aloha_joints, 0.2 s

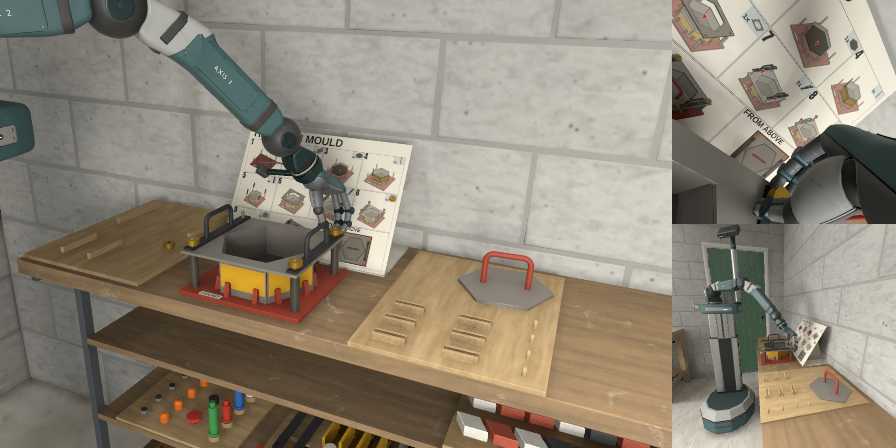R joints -54 76 60 5 -24, 484 596 115, 24 -8 -97, 29 96 -1, 14, tips 24 34 125, 21 63 125, 4 64 125. Torso joints 868. Base. Camera 987 -432 553, -41 84 -35, 90 44 3
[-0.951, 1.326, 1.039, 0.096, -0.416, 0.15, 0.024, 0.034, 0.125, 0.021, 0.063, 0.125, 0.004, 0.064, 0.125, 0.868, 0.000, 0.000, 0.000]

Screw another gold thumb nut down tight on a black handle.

[-0.942, 1.332, 1.030, 0.092, -0.302, 0.00, 0.021, 0.076, 0.102, 0.020, 0.037, 0.114, 0.005, 0.050, 0.119, 0.868, 0.000, 0.000, 0.000]
